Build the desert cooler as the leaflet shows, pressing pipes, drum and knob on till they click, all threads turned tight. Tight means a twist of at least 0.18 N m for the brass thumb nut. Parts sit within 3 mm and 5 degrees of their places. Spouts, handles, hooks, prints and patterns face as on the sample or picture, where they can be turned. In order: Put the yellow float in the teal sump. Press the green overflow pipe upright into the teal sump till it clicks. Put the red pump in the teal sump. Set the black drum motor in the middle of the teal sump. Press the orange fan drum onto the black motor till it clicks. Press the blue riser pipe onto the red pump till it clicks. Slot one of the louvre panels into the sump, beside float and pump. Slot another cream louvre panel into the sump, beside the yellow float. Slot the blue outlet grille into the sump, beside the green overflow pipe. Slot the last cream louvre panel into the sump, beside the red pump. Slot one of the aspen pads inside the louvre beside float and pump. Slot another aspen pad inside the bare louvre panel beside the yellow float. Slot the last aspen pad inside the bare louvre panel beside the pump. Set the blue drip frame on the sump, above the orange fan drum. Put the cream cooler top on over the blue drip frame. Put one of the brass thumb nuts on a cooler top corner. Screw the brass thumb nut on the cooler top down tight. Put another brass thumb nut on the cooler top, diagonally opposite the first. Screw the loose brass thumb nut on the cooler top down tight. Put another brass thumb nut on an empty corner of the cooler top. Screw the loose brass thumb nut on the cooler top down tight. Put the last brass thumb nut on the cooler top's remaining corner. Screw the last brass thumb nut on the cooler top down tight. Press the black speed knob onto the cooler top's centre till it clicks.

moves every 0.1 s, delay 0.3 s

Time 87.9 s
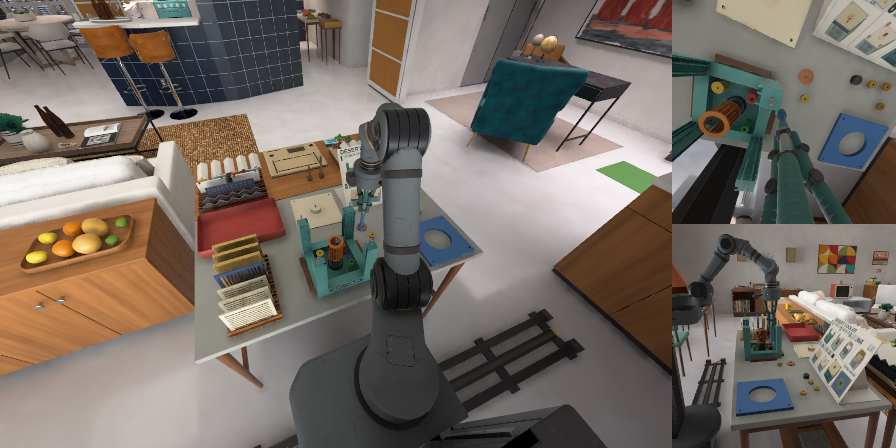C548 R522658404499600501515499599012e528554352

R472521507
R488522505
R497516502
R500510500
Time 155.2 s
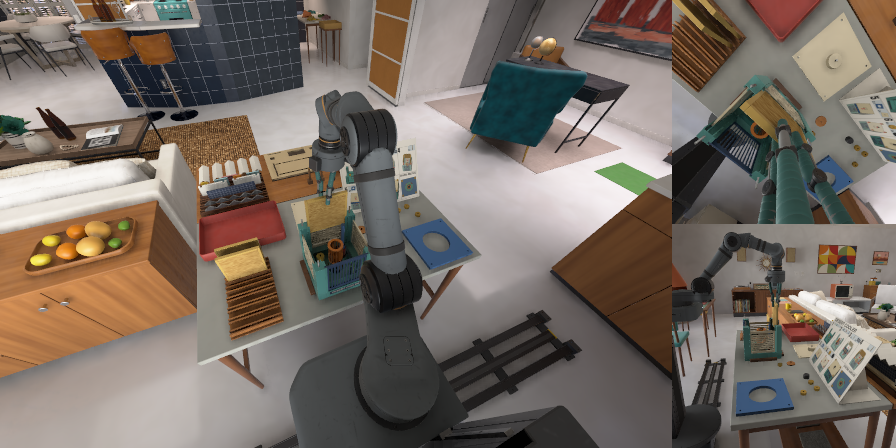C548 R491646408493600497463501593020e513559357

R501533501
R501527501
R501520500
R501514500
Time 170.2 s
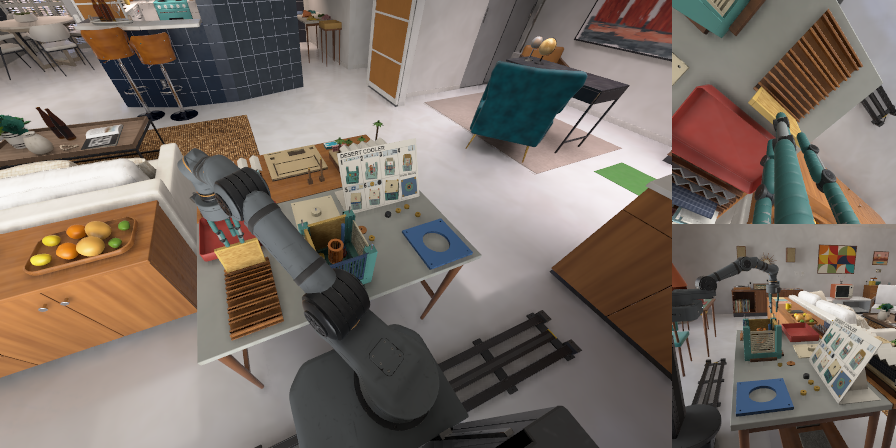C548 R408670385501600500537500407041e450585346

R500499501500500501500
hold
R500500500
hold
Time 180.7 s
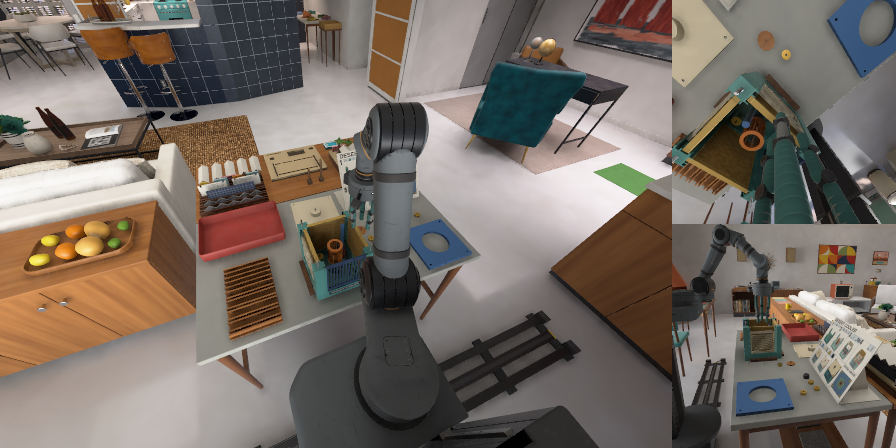C548 R522658395501600499593499537041e527551349

B500443500
B499448500
B499456500
B500469500
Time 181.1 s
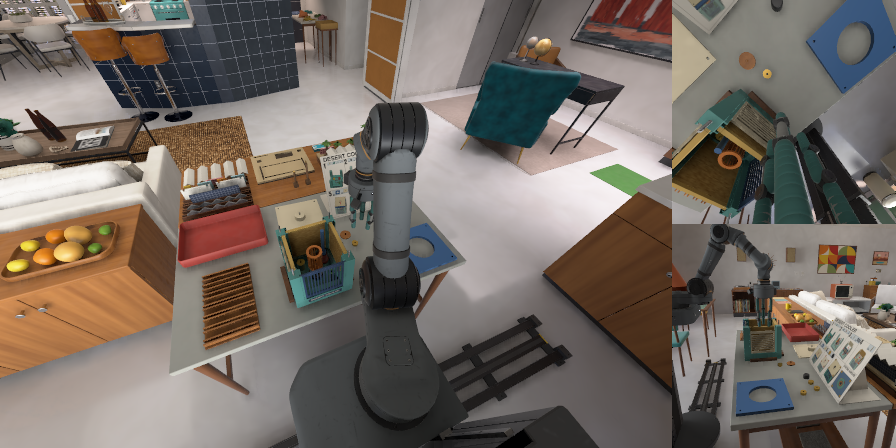C548 R521659395501600498593500537041e526551349

B500483500
hold
hold
hold
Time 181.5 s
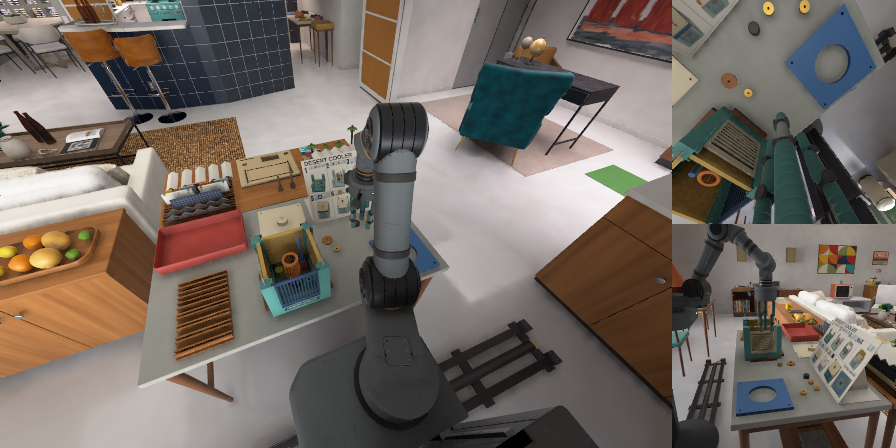C548 R521659395500600498593501537041e523552347

hold
hold
hold
hold
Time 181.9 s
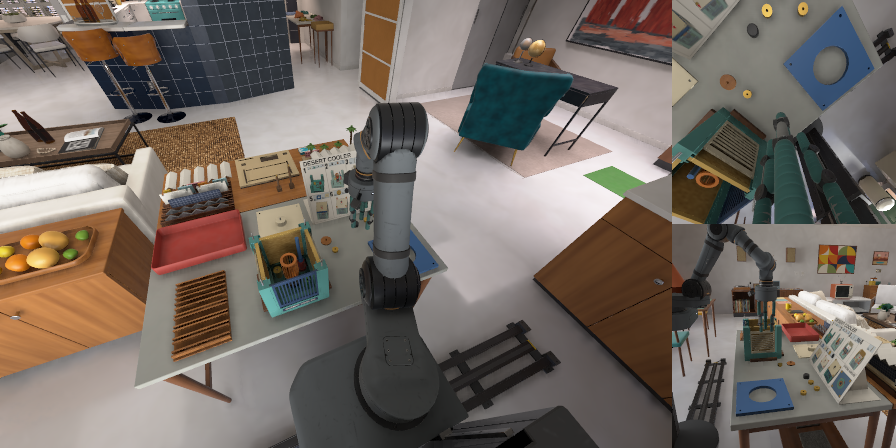C548 R521659395501600498593500537041e524551347

R504503503500496500540
R510508507500491500540
R518514513500484500540
R525520518500476501540
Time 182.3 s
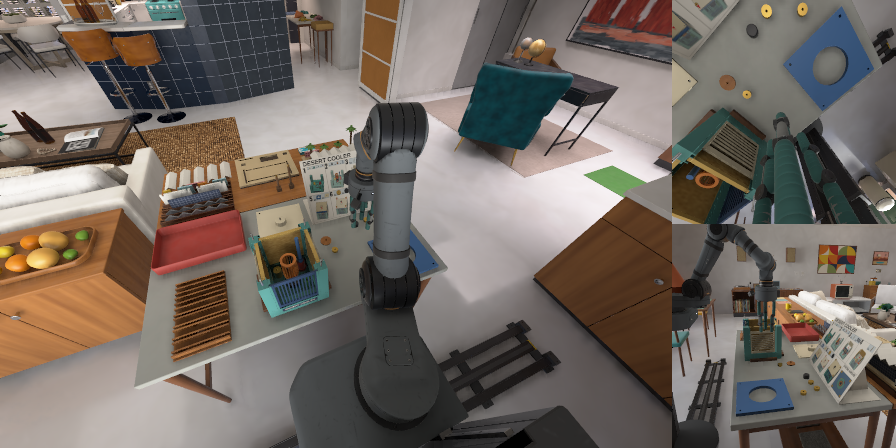C548 R522659395501600498593500537041e524552348

R530523522501472501537
R533525524501470501500
R533526524501469500500
R533526525501468500500
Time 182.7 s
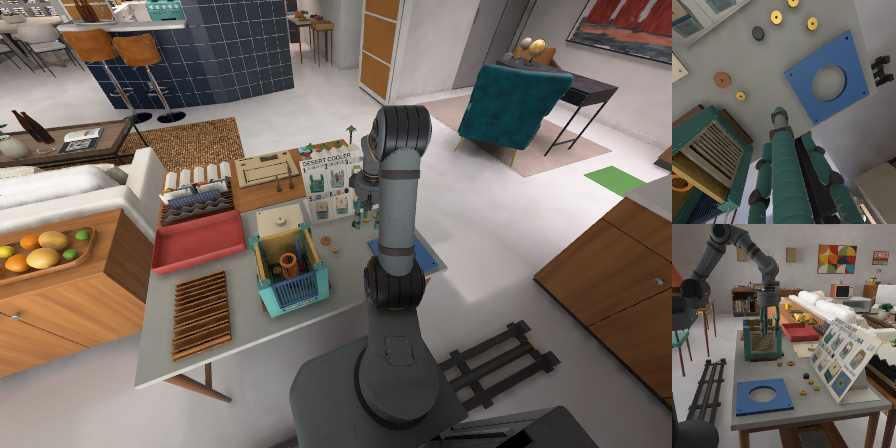C548 R531666401500600498578501562068e531558357

R532526524501468500500
R532527523502468501500
R530528523502468501500
R528528521501469500500
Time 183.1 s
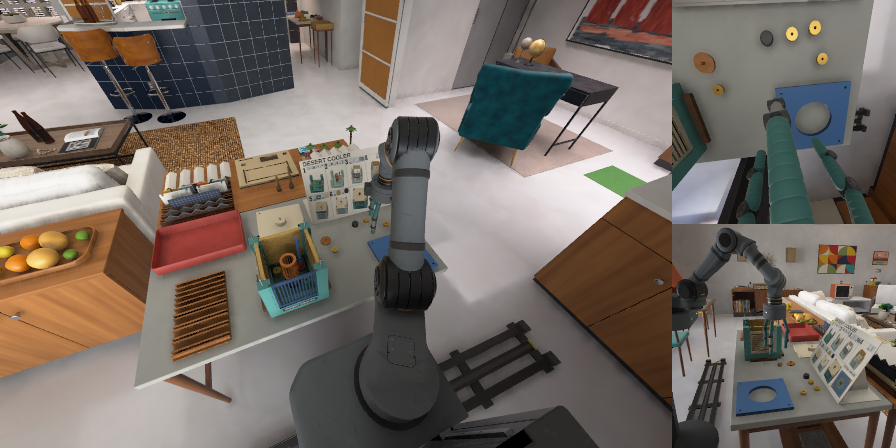C548 R545677412500600498541502591092e541569367

R525530519501469500500
R520532516502471500500
R511532509502478500500
R504529503502485500500
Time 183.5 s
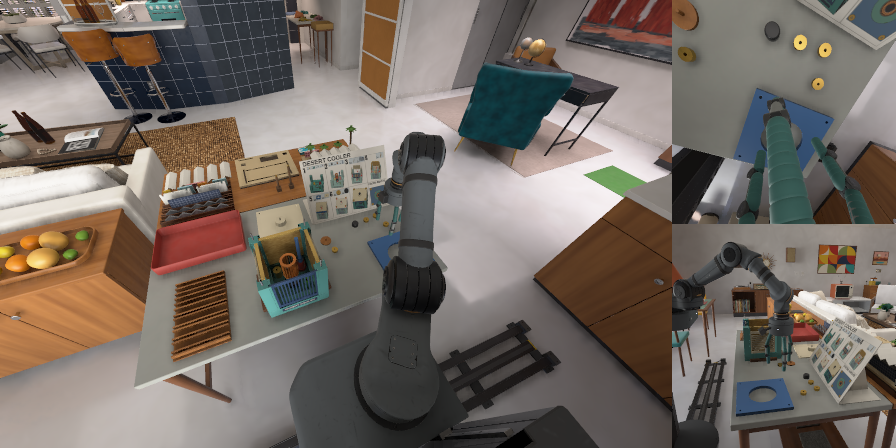C548 R558690421500600498493502600092e550584375

R500521501501492500500
R499513501
R500506501501500499500
hold
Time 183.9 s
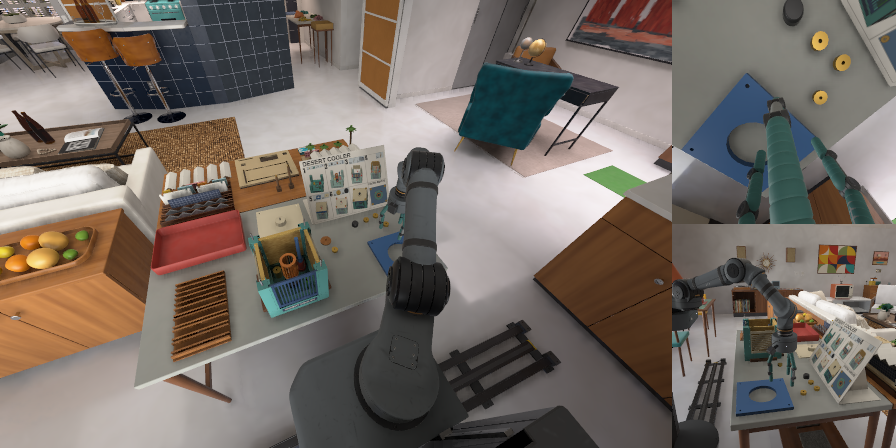C548 R562703424499600499464500593092e553594379

hold
hold
hold
R499506501
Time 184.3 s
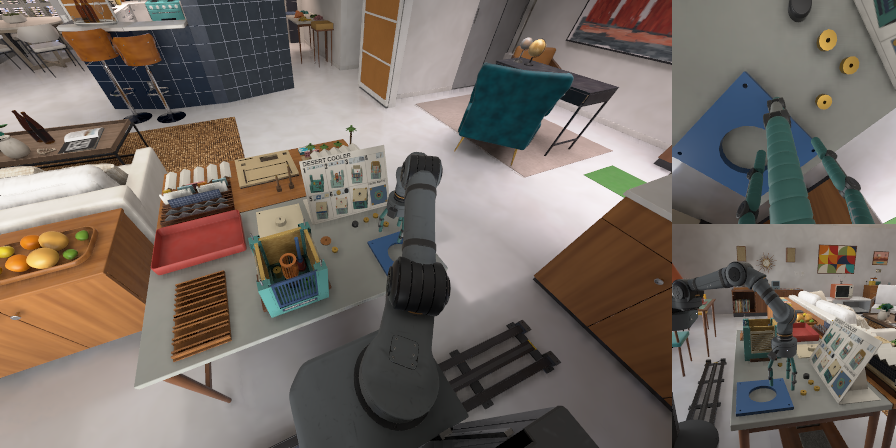C548 R562706424500600500463500593092e553595379

R498513502
R498519502
R499521501
R500518500
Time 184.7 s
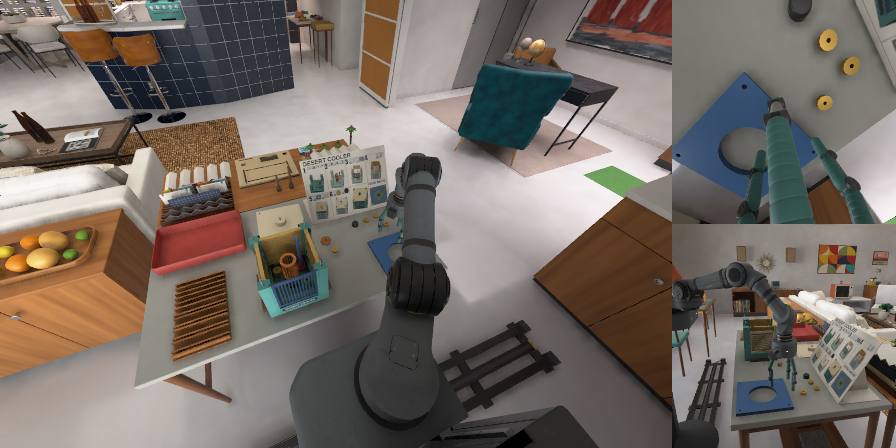C548 R562708425500600500463500593092e553597380

R501512501
hold
R500501500
hold
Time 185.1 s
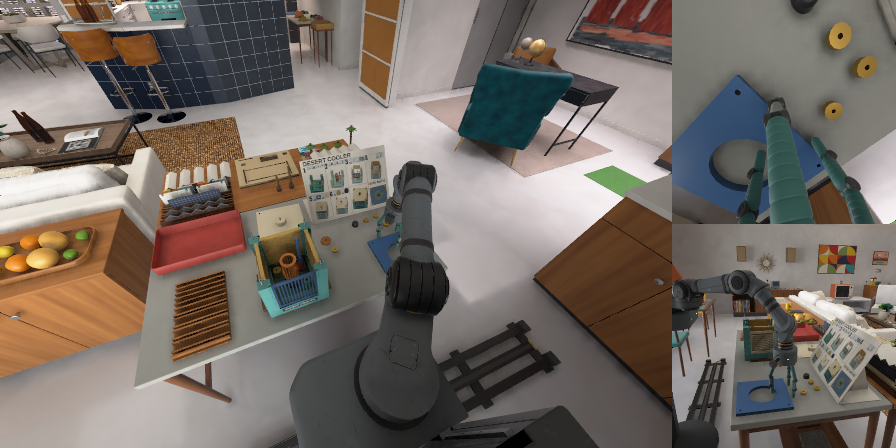C548 R561716425500600500463500593092e553604381

hold
R500500500500500500460
R500500500500500500460
R500500500500500500460
R500500500500500500460
